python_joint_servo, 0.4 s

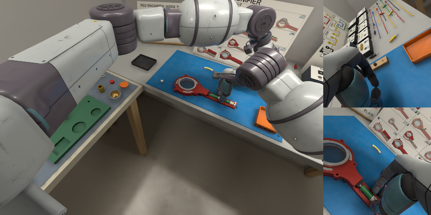R joints 81 31 -59 115 35 -89 51, 692 -1 26, -3 -1 -100, 97 25 -3, 15, tips 21 41 153, 30 76 155, 6 76 154. L joints 110 21 -86 78 95 -55 -33, 817 -113 60, 12 2 -99, -11 99 1, 0, tips 24 -43 133, 27 -70 137, 9 -55 82. Torso joints 419. Base. Camera 204 34 500, 53 27 -80, 46 -89 0
right.servo_j([1.420, 0.546, -1.034, 2.011, 0.618, -1.557, 0.895])
right.gripper.move(0.015)
right.move_thumb(0.021, 0.041, 0.153)
right.move_index(0.030, 0.076, 0.155)
right.move_middle(0.006, 0.076, 0.154)
left.servo_j([1.924, 0.367, -1.498, 1.363, 1.663, -0.951, -0.584])
left.gripper.move(0.000)
left.move_thumb(0.024, -0.043, 0.133)
left.move_index(0.027, -0.070, 0.137)
left.move_middle(0.009, -0.055, 0.082)
torso.move(0.419)
base.move(0.000, 0.000, 0.000)

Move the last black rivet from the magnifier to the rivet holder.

right.servo_j([1.400, 0.551, -1.047, 2.002, 0.588, -1.526, 0.896])
right.gripper.move(0.012)
right.move_thumb(0.022, 0.043, 0.153)
left.servo_j([1.933, 0.232, -1.535, 1.325, 1.559, -0.894, -0.467])
left.move_thumb(0.025, -0.048, 0.131)
left.move_index(0.028, -0.065, 0.134)
left.move_middle(0.009, -0.055, 0.083)
